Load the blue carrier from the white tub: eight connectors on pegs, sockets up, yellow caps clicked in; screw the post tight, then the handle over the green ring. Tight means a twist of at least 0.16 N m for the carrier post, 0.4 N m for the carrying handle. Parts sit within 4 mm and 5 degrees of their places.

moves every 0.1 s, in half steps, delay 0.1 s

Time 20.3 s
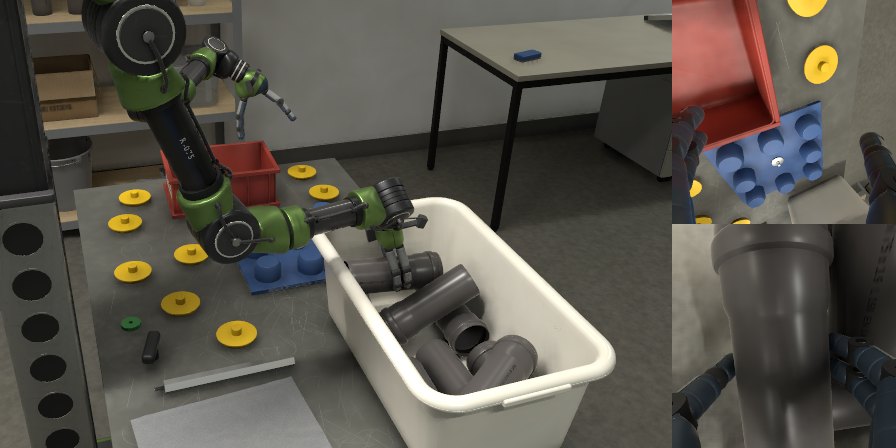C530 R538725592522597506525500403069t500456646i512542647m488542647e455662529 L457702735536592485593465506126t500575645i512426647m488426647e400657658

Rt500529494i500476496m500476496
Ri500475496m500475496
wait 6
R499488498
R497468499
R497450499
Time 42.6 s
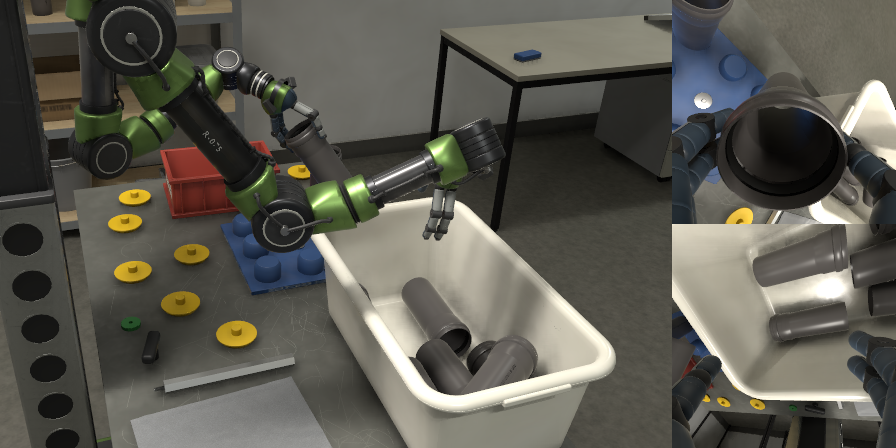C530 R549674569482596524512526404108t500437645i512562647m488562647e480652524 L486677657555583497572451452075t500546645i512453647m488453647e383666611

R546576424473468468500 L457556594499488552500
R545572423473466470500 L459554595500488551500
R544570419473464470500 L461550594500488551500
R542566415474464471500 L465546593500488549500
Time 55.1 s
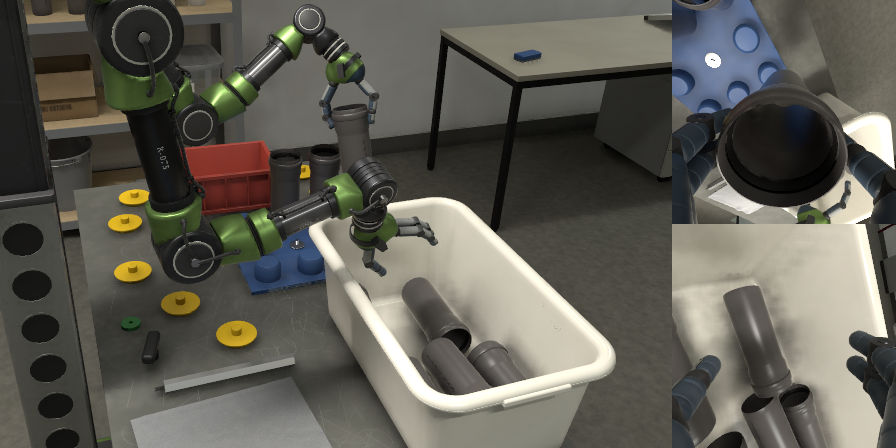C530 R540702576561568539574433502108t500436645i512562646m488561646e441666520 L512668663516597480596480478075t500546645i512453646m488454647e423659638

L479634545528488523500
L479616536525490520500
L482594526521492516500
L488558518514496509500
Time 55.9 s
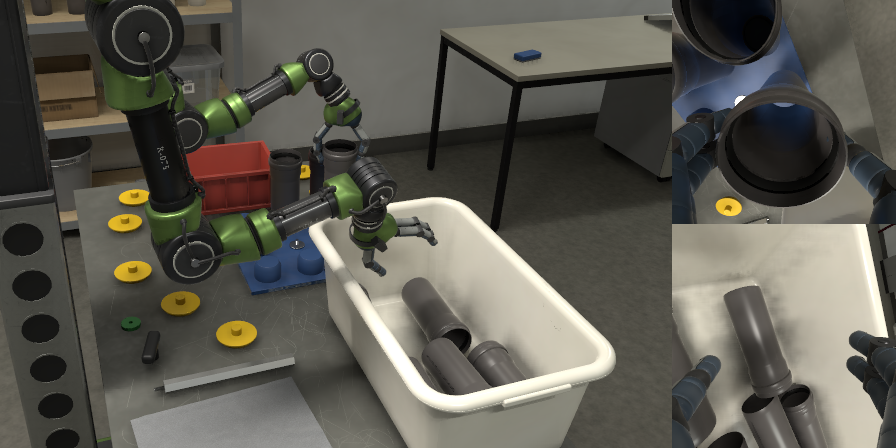C530 R540702576561568539574433502108t500436645i512562646m488561646e441666520 L508695673500600500599500484075t500546645i512453646m488454647e418661634

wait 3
L499496498
hold
hold
R504514500493500503500t500504501i500497501m500497501 L501512497
R513532501485498506500t500511502i500491502m500492502 L501526497501500502500
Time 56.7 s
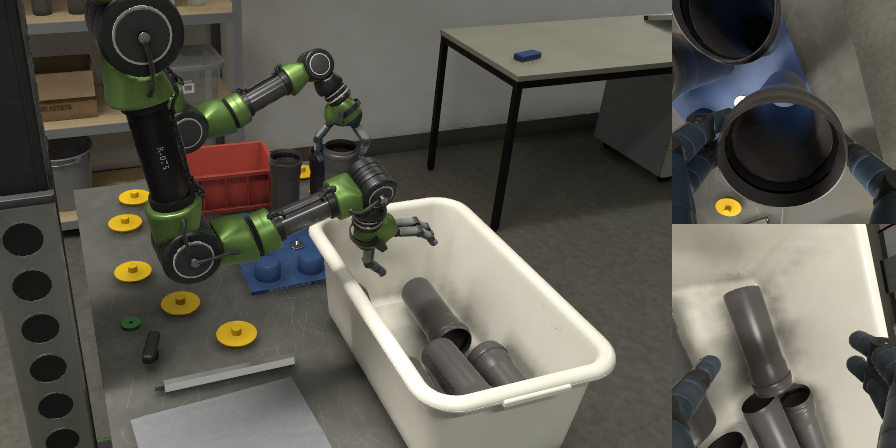C530 R540702576561568539574433502108t500436645i512562646m488561646e441666520 L508695673500600500599500484075t500546645i512453646m488454647e418661634

R523556504474498510500t500504501i500496501m500497501 L501538497
R530574506466498513500t500511501i500491501m500491501 L500542500
R536588505461498515500t500501499i500500499m500500499 L500544500
R539596506460498518500t500508500i500495500m500495500 L497544499
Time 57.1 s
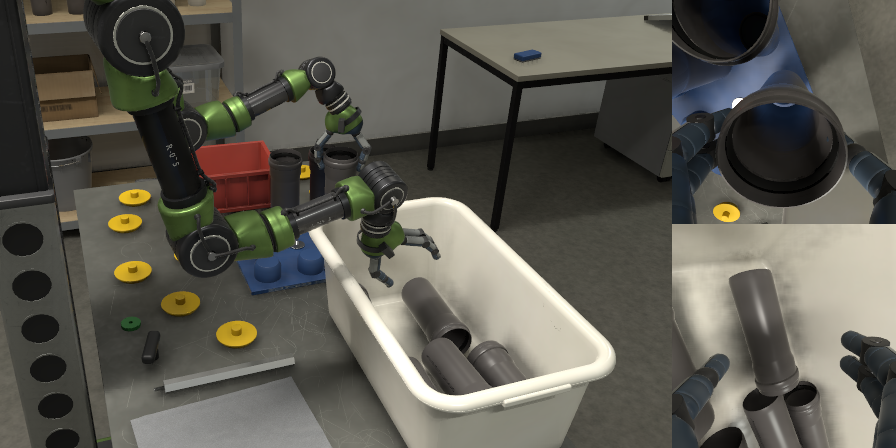C530 R544712577557576530577438512092t500446647i512555648m488555648e447665523 L508701673499600500599501484075t500546645i512453646m488454647e418661633

R541600508463498516500t500494499i500504499m500505499 L497544499
R543600507468498512500m500504499 L497540499
R541592506478498509500 L497530499
R538578505
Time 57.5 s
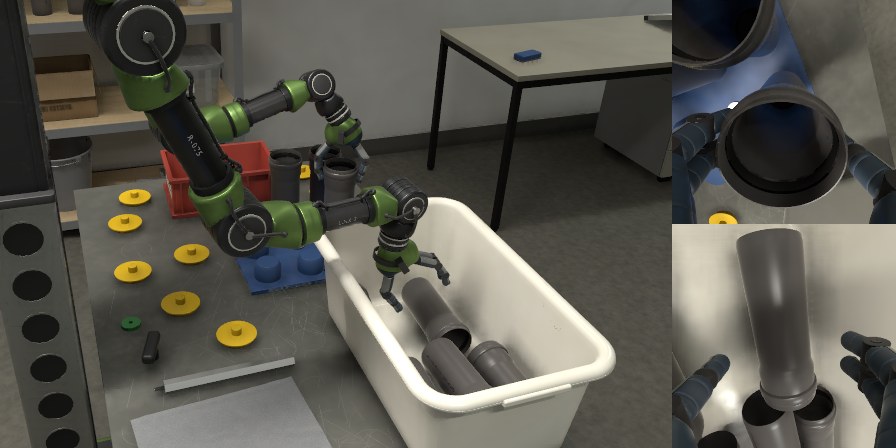C530 R551728578550585514582448524097t500443646i512556647m488557647e460660531 L508708673499600500599501484075t500546645i512453646m488454647e417662633

R532562505494500502500
R526550505i500501500
R521540505
R518534502
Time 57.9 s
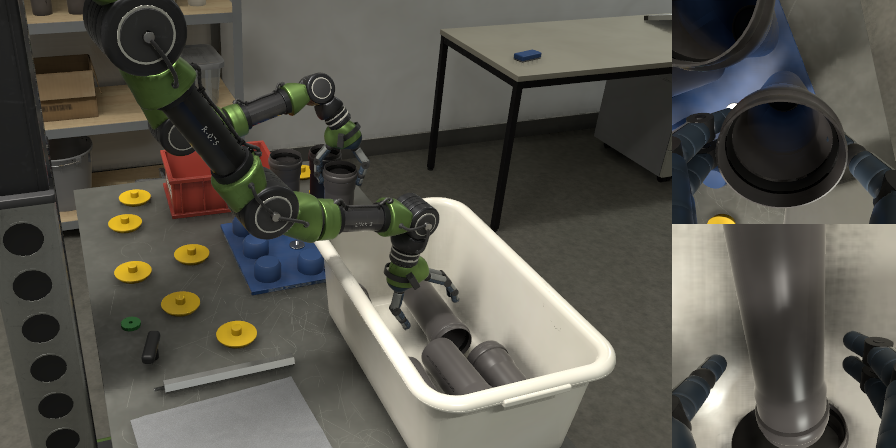C530 R556739579549587511583450526099t500441646i512558647m488558646e471654537 L508709673499600500599501484075t500546645i512453646m488454647e416662633

R511522502
L499498498
hold
hold
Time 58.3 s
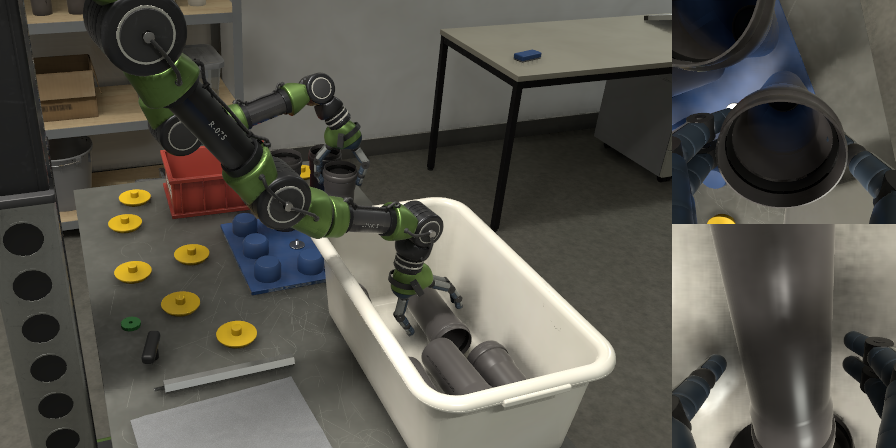C530 R559743579549587511583450526100t500441646i512558647m488558646e476650540 L508709673499600500599501484075t500546645i512453646m488454647e416662633

hold
Rt500504500i500496500m500495500 Lt500478497i500519498m500518498
Rt500511500i500488500m500488500 L500496500t500492500i500507500m500506500
Rt500511500m500488500 L500494500t500501500i500499500m500499500
Rt500511500i500488500m500488500 L499490498t500502500i500498500m500498500
Rt500511500i500488500m500488500 L497478499t500503500i500497500m500497500
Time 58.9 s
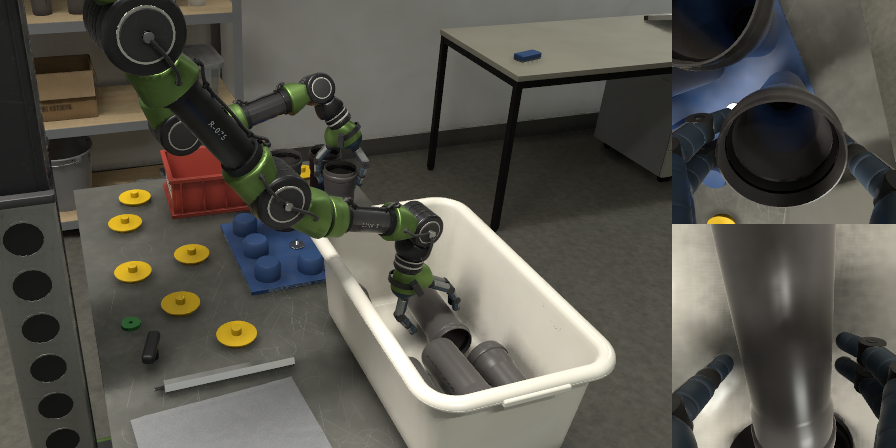C530 R558743579549587511583450526082t500449646i512549647m488549646e476650540 L508709673499600500599501484077t500547645i512452646m488453647e416662633

Rt500511500i500488500m500488500 L497464499t500504500i500496500m500496500
Rt500500499i500498500m500499500 L497446499t500513500i500488500m500489500
Rt500510499i500494500m500493500 L499434498t500515500i500489500m500490500
Rt500522496i500486498m500485498 L499432498t500509500i500494500
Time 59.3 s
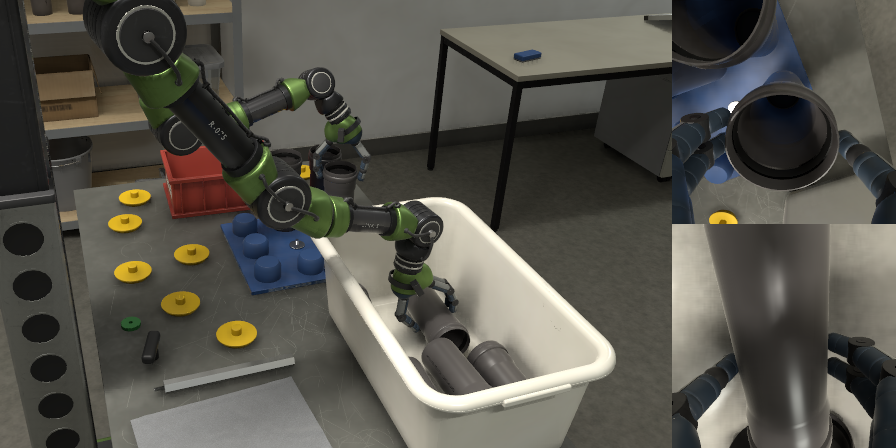C530 R559743579549587511583450526071t500454645i512542647m488542647e476650540 L508704673499600500599501484094t500556645i512444647m488445647e417662633

R499496498t500530494i500479497m500478497 L499440498t500502500m500498500
R499478498i500478496 L497458499i500501500
R499458498t500529494i500476496m500475496
R497442497
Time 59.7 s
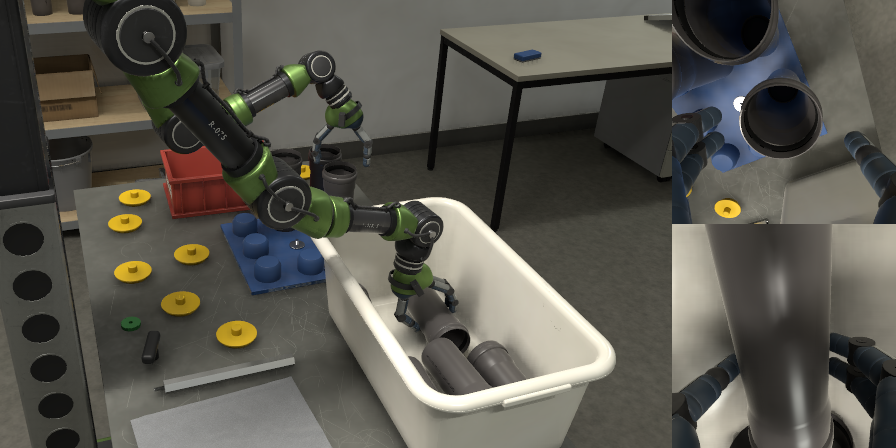C530 R559742579549587511583450526068t500457645i512542647m488542647e476651540 L508695673499600500599501484103t500561645i512440647m488441647e418661634

R497438497
R497454499
hold
hold
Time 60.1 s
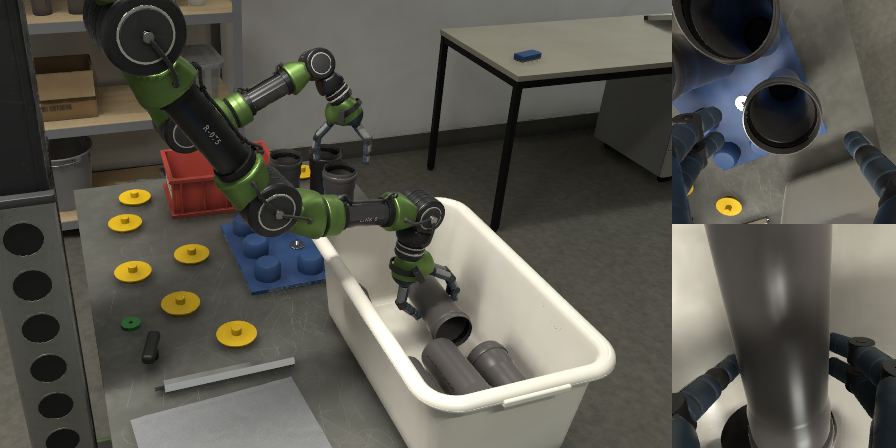C530 R558734579549587511583450526067t500457645i512542647m488542647e472653538 L508694673499600500599501484103t500561645i512440647m488441647e419661634

hold
hold
hold
hold
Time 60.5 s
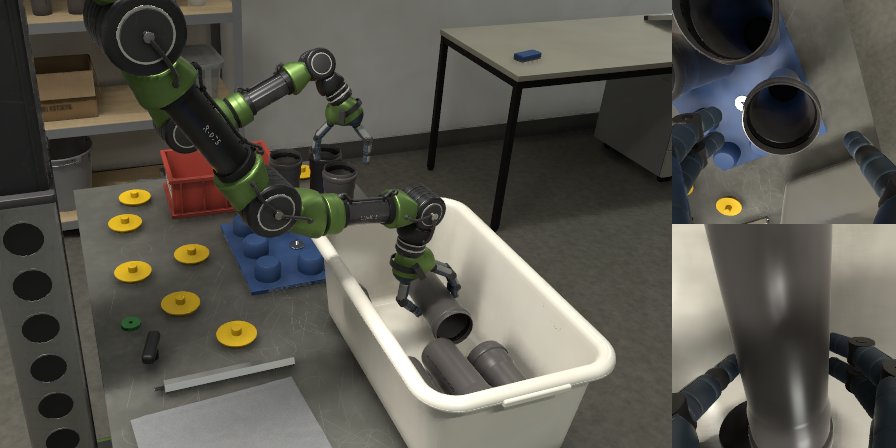C530 R558733579549587511583450526067t500457645i512542647m488542647e472653538 L508694673499600500599501484103t500561645i512440647m488441647e419661634

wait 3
R496494500498494494500 L510488481499504503500t500501500i500499500m500498500
R493490503498486488500 L526476462495510504500
R487484505495476481500 L547460437492516507500
R485476506493470475500 L562448421490522508500i500499500
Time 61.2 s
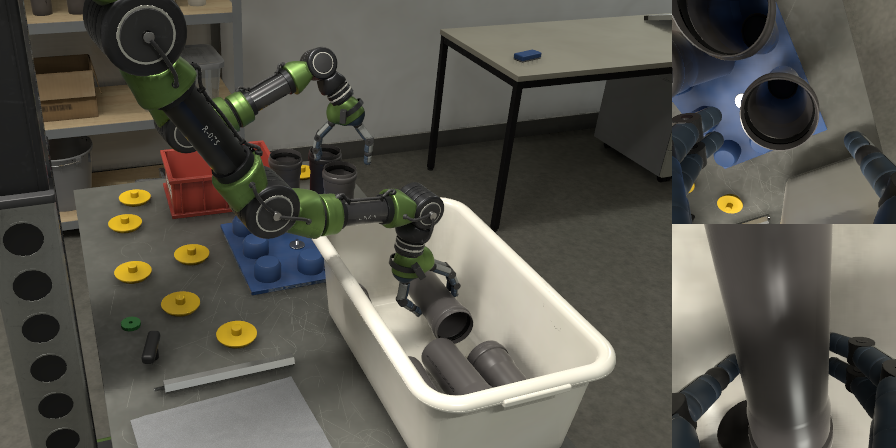C530 R558732580550586512581449529067t500457645i512542647m488542647e471654537 L510693671498600500598502482104t500561645i512440647m488440647e420661634

R485468506490466469500 L569440407488524509500
R485460506490462468500 L573434401488526509500
R485454506490462468500 L572432397487526509500
R482450505488462468500 L569430396487528509500
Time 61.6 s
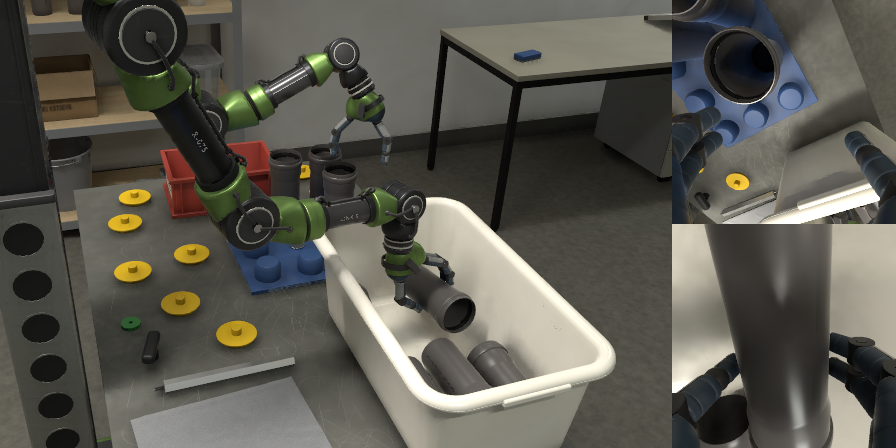C530 R557728581560578518566439544067t500457645i512542647m488542647e462659534 L520685657493600495595505470105t500562645i512439647m488439647e431656634

R482446505488462468500 L567430395487528509500
R482442505486462469500 L564430394488528509500
R481438505486462469500 L562430393489526511500
R479436506483462468500 L556428390489526511500
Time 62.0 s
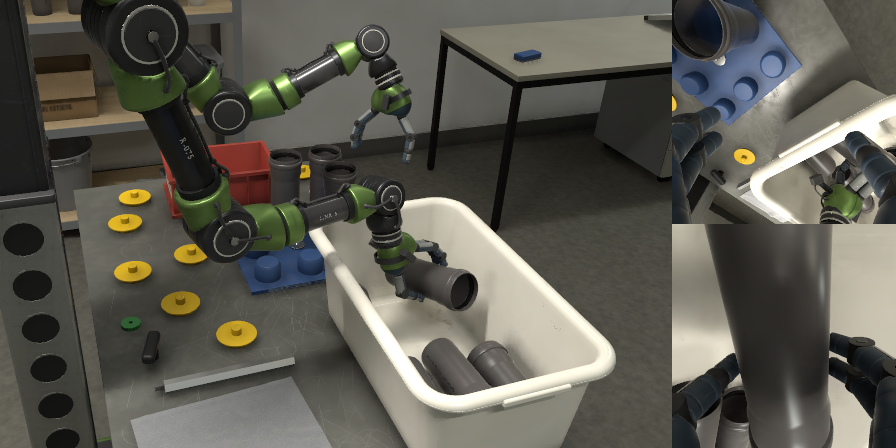C530 R554720582568569527544434561067t500457645i512542647m488542647e452663530 L531674641486598489589508455105t500562645i512439647m488439647e445648633

R475434507483464468500 L553428387487528511500
R473432508481464469500 L548430385487528511500
R471432509481464469500 L540432382487528511500
R472430511480464469500 L531436379487530511500
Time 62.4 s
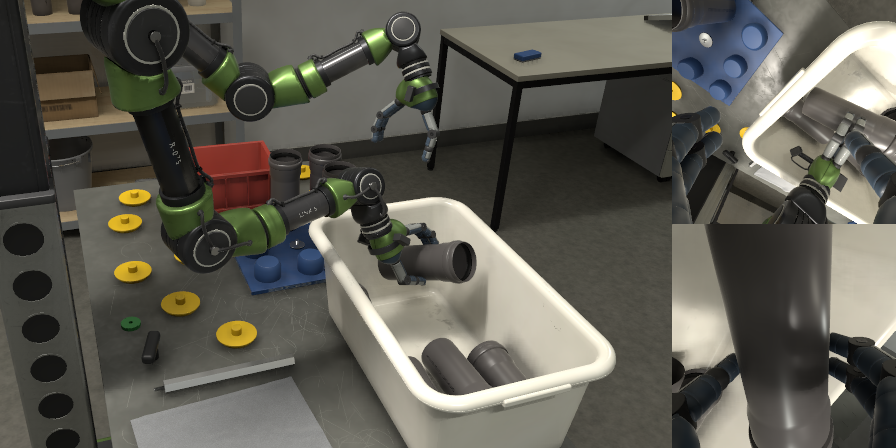C530 R551708584572559536515435574067t500457645i512542647m488542647e442666524 L541662621477596486579510440105t500562645i512439647m488439647e461634627

R468432512480466469500 L517442376488530513500
R466430511478466470500 L504452376491532514500
R464432512478468470500 L493464391492528514500
R461432511475468469500 L485476411494522511500
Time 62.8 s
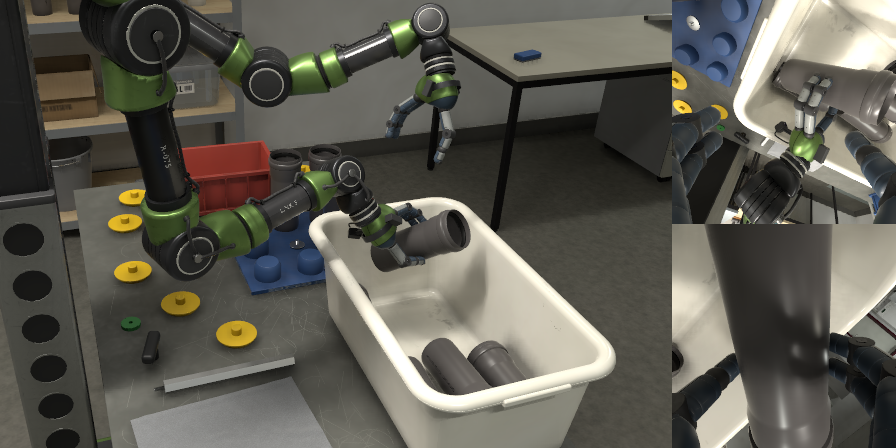C530 R546697586574551544490444582067t500457645i512542647m488542647e436667520 L544653601467593485567512427105t500562645i512439647m488439647e469625619

R458438508475468469500 L487486445494514507500
R455440506475468469500
R450448504475468469500 L495496491
R448456503475468469500
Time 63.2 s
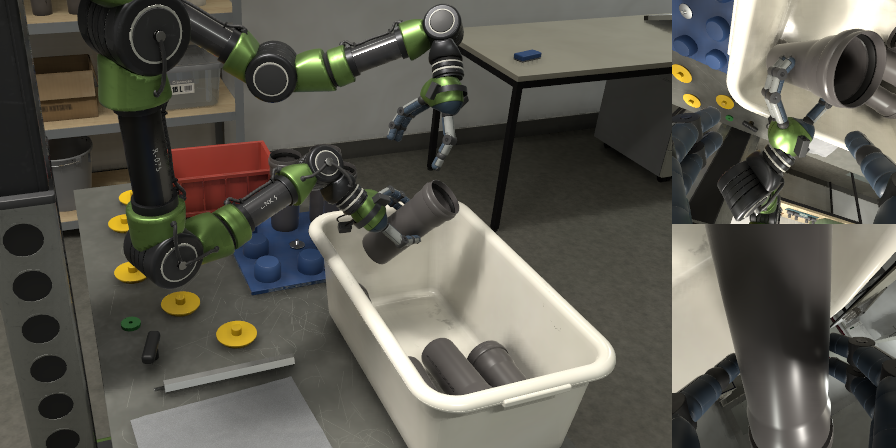C530 R540688587573546550470457585067t500457645i512542647m488542647e431667516 L543651592462591486561513422105t500562645i512439647m488439647e470623616

R446464499475468469500
R447470497476470471500
R455476494479474474500
R464482497483480479500
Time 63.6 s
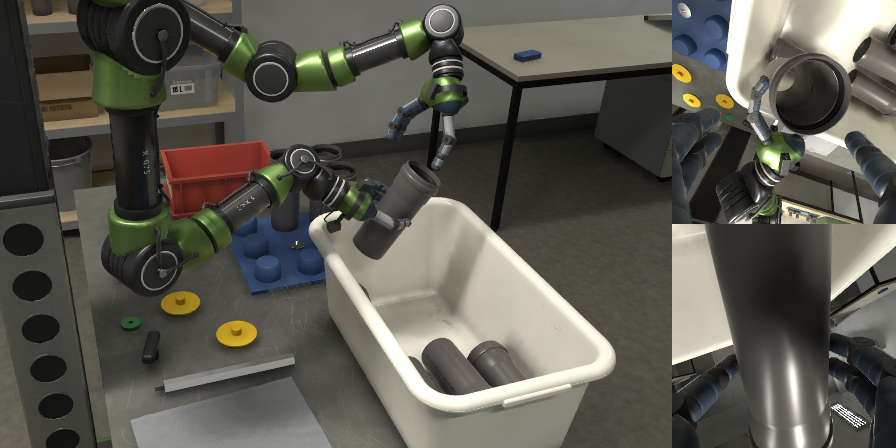C530 R532682587571542556449476583067t500457645i512542647m488542647e424667509 L542651592462591485560512421105t500562645i512439647m488439647e470623616

R478488498490488485500
hold
hold
hold
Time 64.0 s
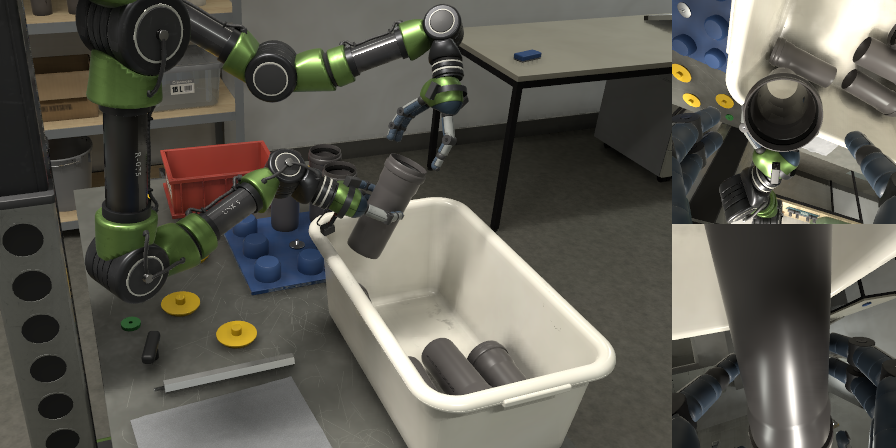C530 R528680587570539559440487579067t500457645i512542647m488542647e420666504 L542651592462591485560512421105t500562645i512439647m488439647e470623616

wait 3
L496498501
hold
hold
L489518500t500497501i500501500m500501500
L481536496t500491501i500506501m500506501
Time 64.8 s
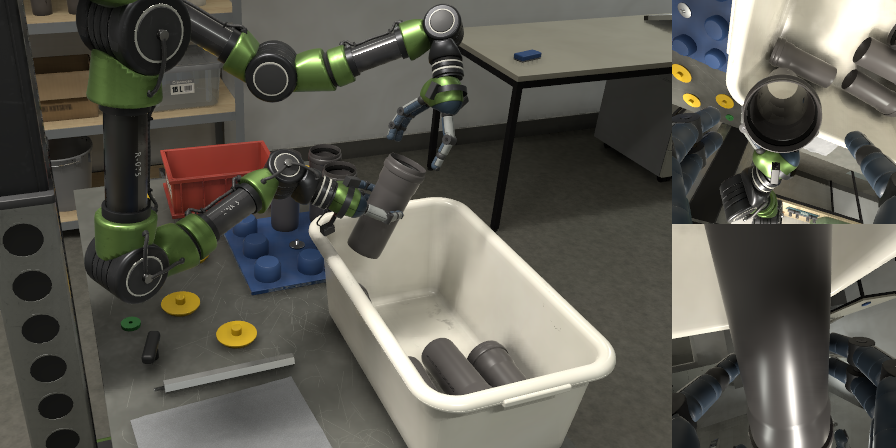C530 R528680587570539559440487579067t500457645i512542647m488542647e420666504 L542651592462591485561512421105t500562645i512439647m488439647e470623616

L474552493501500502500t500496500i500502500m500502500
L471556492t500491501i500507501m500507501
L473556491t500503499i500500499m500499499
L476552492t500504500
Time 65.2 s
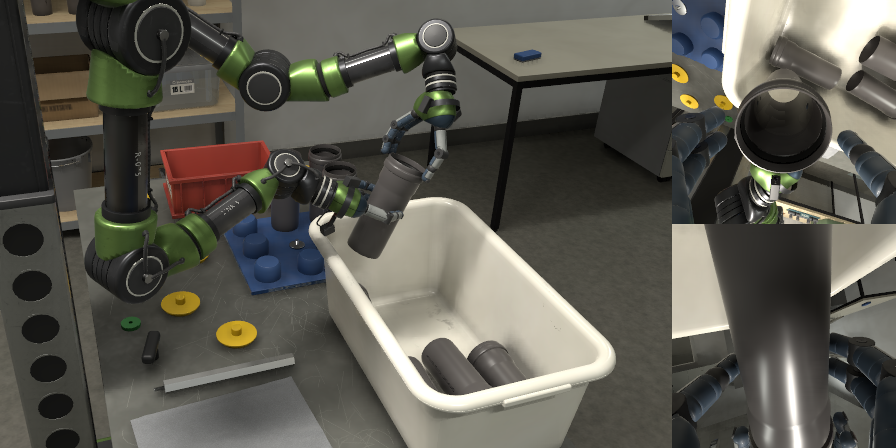C530 R528680587570539559440487579067t500457645i512542647m488542647e420666504 L539660591461591485560513421092t500554646i512445647m488445647e466629615

L483536494
Li500498500
hold
L496500500
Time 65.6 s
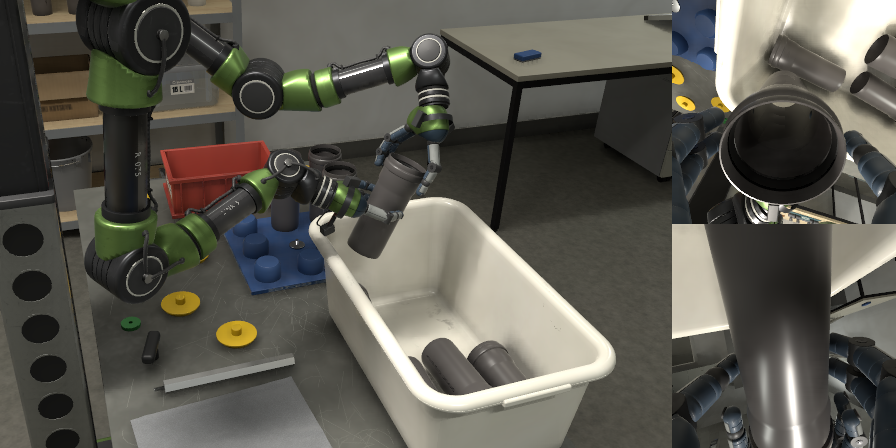C530 R528680587570539559440487579067t500457645i512542647m488542647e420666504 L537665590461591485560513421100t500559646i512442646m488442646e463632615

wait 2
Lt500492500i500508500m500509500
Lt500489500i500512500m500513500
Lt500489500i500512500m500513500
Lt500489500i500512500m500513500
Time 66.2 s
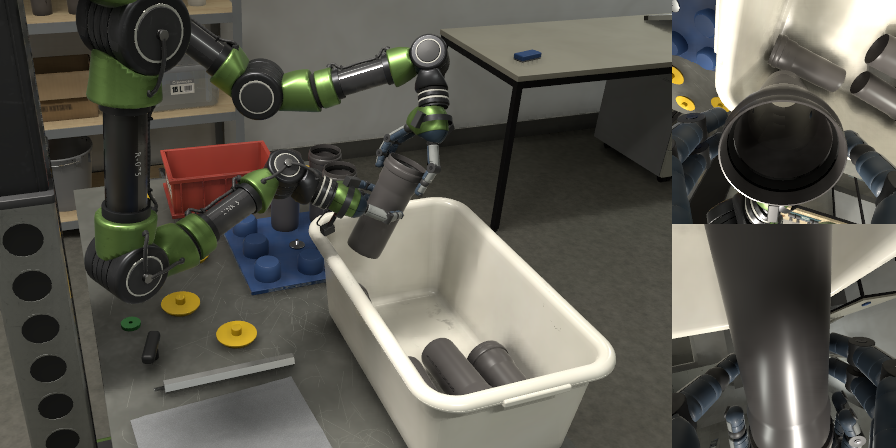C530 R528680587570539559440487579067t500457645i512542647m488542647e420666504 L537665590461591485560513421084t500552646i512450647m488451646e463632615

Lt500489500i500512500m500513500
R497498499500498500500 Lt500495500i500504500m500504500
Lt500484499i500511500m500512500
Lt500473496i500519498m500520498
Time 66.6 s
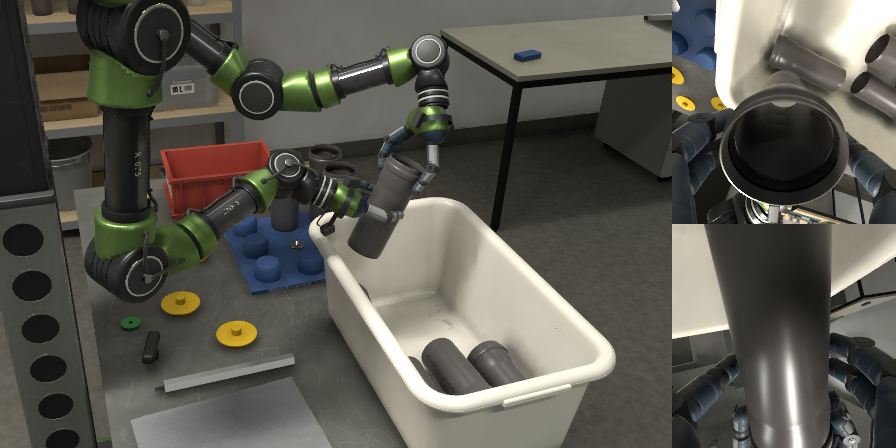C530 R528680586570539560440487579067t500457645i512542647m488542647e420666504 L537665590461591485560513421077t500548646i512454647m488454646e463632615

Lt500471495i500522498m500522498
Lt500470495i500525497m500525497
Lt500471495
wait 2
Rt500515499i500488499m500487499
R496498500t500499500i500499500m500499500
Rt500498500i500501500m500501500
R492496497t500498500i500503500m500503500
R479488484t500497500i500504500m500504500
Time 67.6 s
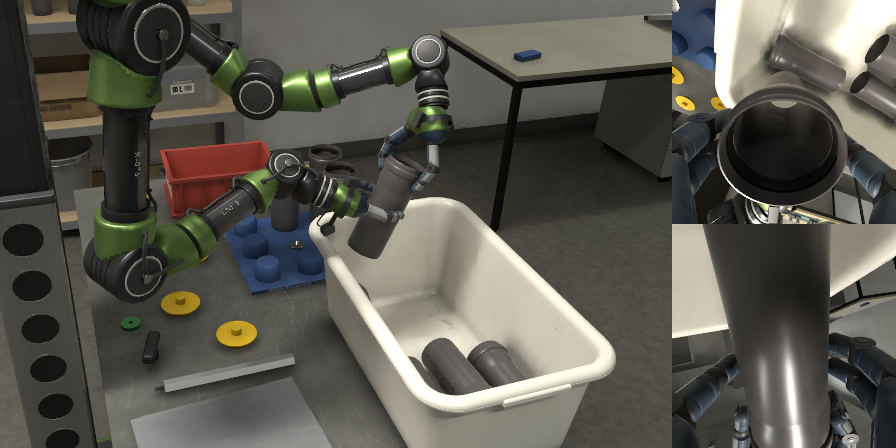C530 R528679586570539560440487579071t500455645i512543647m488543647e420666504 L537665590461591485560513421075t500546645i512454647m488455646e463632615

R461478470t500493500i500508500m500508500 L497496503499500498500
R441468452t500485500i500515500m500515500 L492480518499498496500
R429462444498500501500t500484501i500515500m500515500 L486460535500494494500
R442474456492496501500t500489500 L478434560498488490500
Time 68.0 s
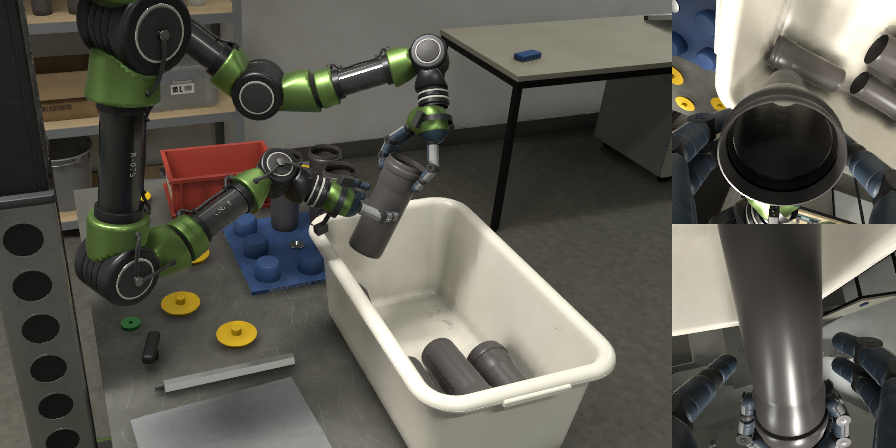C530 R524677583570539560440487579086t500448645i512551647m488551647e416665500 L537664591462591485561513421075t500546645i512454647m488455646e463632615

R463492476486494503500t500495500 L471416580499484485500
R483508496480490503500 L462408596498482484500
R496516506476490505500 L454416608500480483500
R511530517471486507500 L441436615501480480500
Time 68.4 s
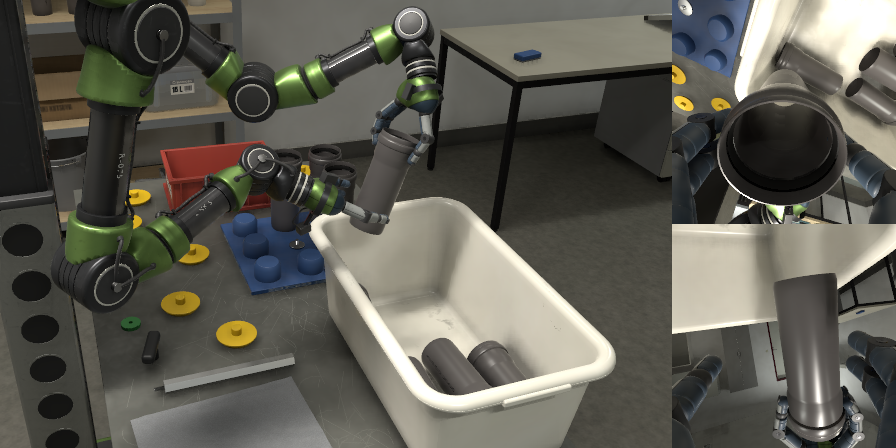C530 R516675577567545559437492577107t500437645i512561647m488561647e411663494 L532651604471594481568506427075t500546645i512454647m488455646e459637623

R524544529464482507500 L430460619501478480500
R536558538459478511500 L419488619504478481500
R543564544457474512500 L414510617504480483500
R547568544458472514500 L408532606506482487500
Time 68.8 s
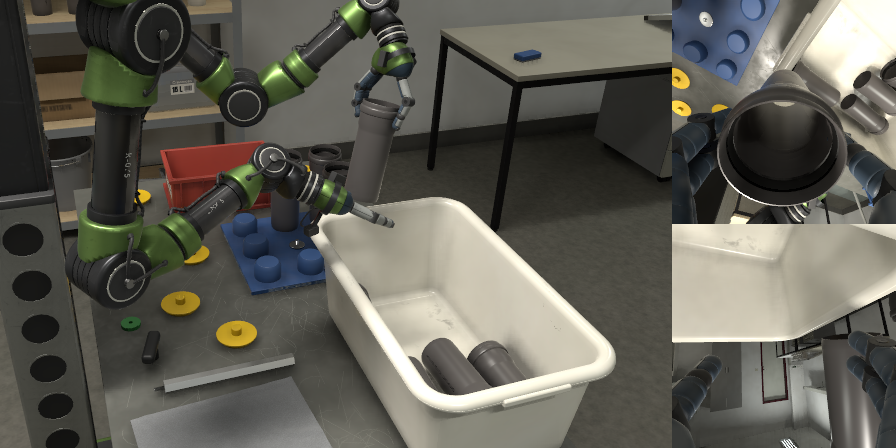C530 R519681581560557556431502572107t500437645i512561647m488562647e416665499 L524645620483596479576499435075t500546645i512454647m488455646e452643630

R548568541459472516500 L404548597506484489500
R546570536460472518500 L398558586505486492500
R542568531462470519500 L395564579506488493500
R540568525463470521500 L392566571507488497500
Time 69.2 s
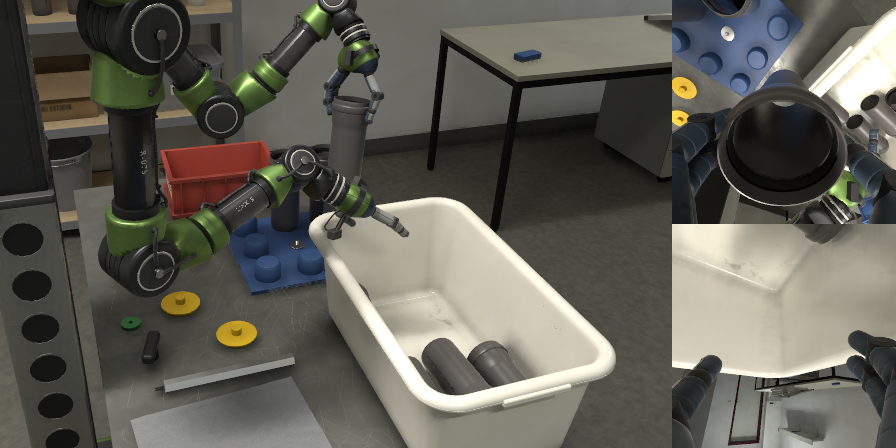C530 R527695588545576548419511557107t500437645i512561647m488562647e428667513 L507653638493598481582495443075t500546645i512454647m488455646e432655635

R538564520466468522500 L391568568508488499500
R534562517468468523500 L390570564508488499500
R529558515470468527500 L389570562508490499500
R524554512472468528500 L387570558508490499500
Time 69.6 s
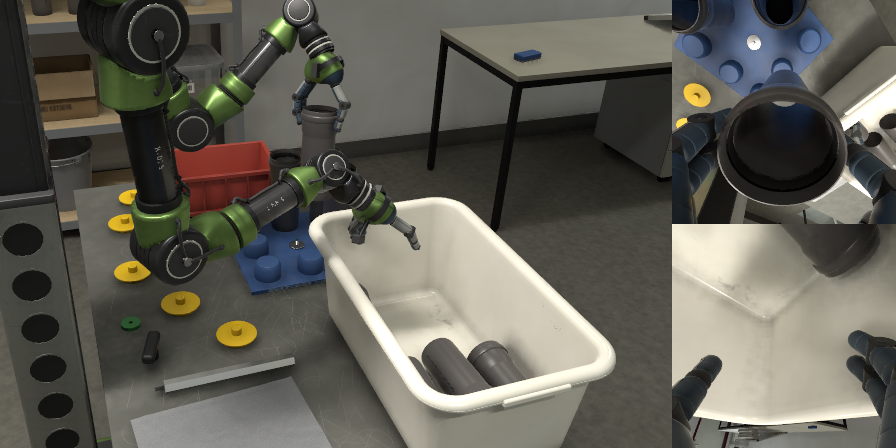C530 R532704591529587540410511542107t500437645i512561647m488562647e435667520 L493663648495599484585496448075t500546645i512454647m488455646e420661633

R520548512473468530500 L387570556509490501500
R514544509475466531500 L387570556509490501500
R512540510478466532500 L387570556509488501500
R509536507479468534500 L387570558509488501500
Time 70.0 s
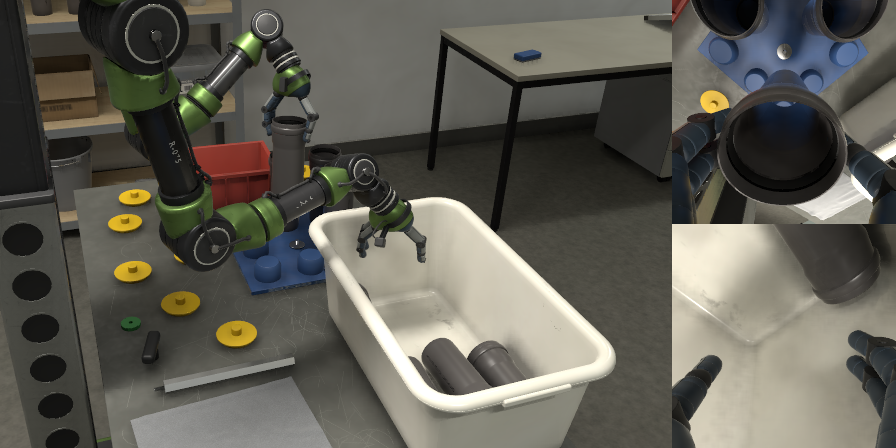C530 R536713593508595529403501524107t500437645i512561647m488562647e446665528 L475674658497599488588497453075t500546645i512454647m488455646e403665628

R508532505481468535500 L391570561511488500500
R507528502482468537500 L397570567512488498500
R506526498482468537500 L408568572514488497500
R505522492484468536500 L426558569514490497500
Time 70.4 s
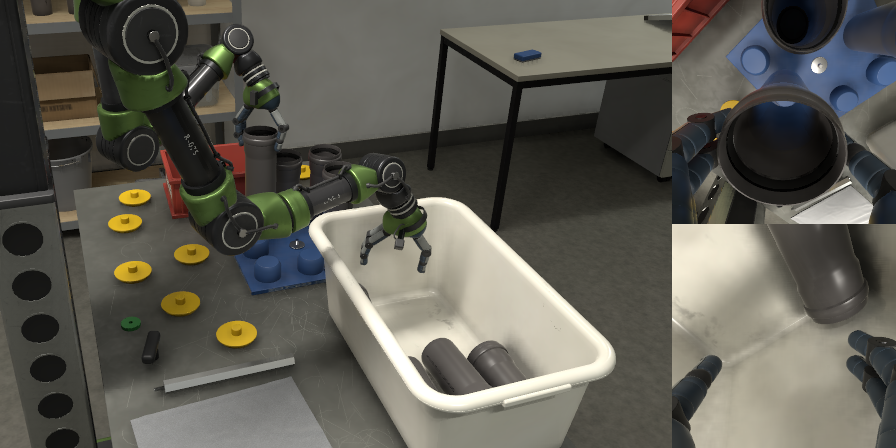C530 R537720594482597516402481505107t500437645i512561647m488562647e461659537 L456687669499600494591499459075t500546645i512454647m488455646e390667618

R502520489485468538500 L446546559512492498500
R499520481487468537500 L468528540508494499500
R497520475487468537500
R490522469487468537500
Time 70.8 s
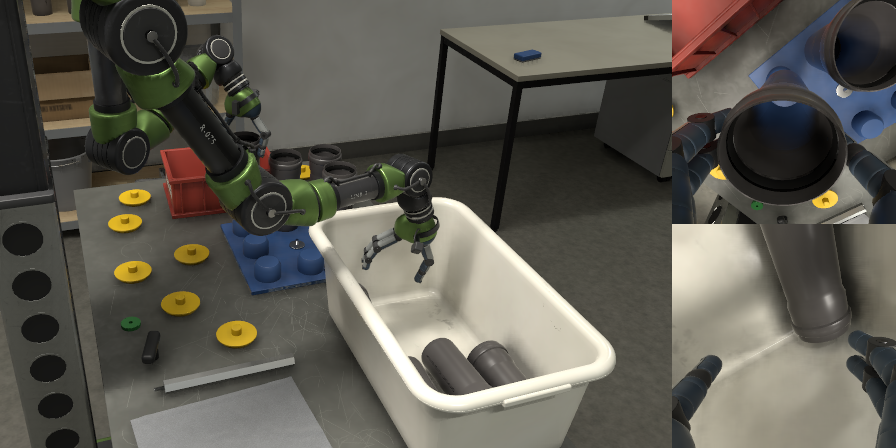C530 R537723593463593504407464493107t500437645i512561647m488562647e469654541 L448694678501600499593499463075t500546645i512454647m488455646e389667616

R484522465488470537500
R477522464491474531500
R474522467494478524500
R478516476497486514500
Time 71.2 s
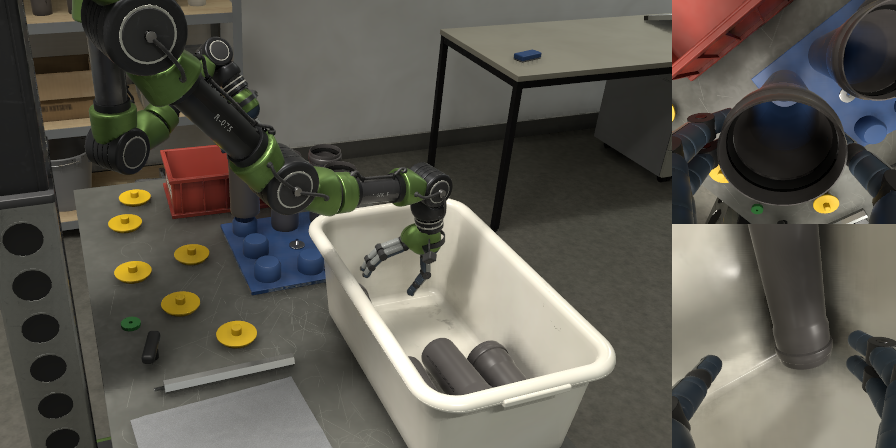C530 R535727587446583491419445481107t500437645i512561647m488562647e480646546 L447695679500600500593500464075t500546645i512454647m488455646e389667615

R487510488498492507500
R493502494
hold
hold
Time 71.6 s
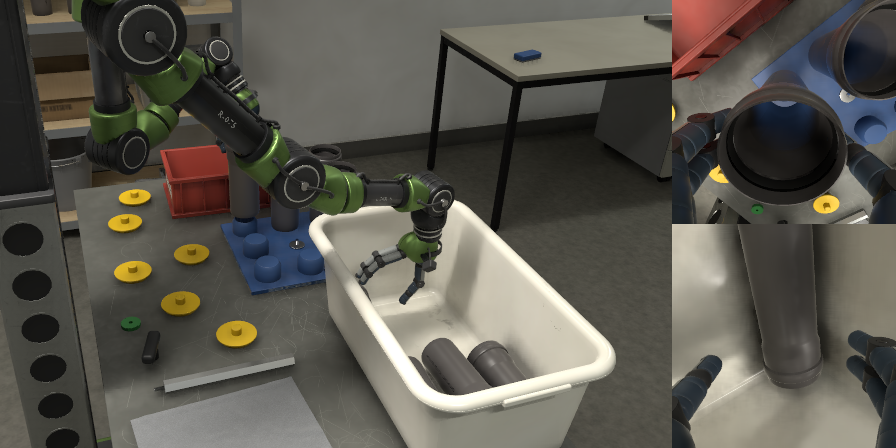C530 R532729585441579486424439477107t500437645i512561647m488562647e482644546 L447695679500600500593500464075t500546645i512454647m488455646e389667615

hold
R499498498
hold
L501498497
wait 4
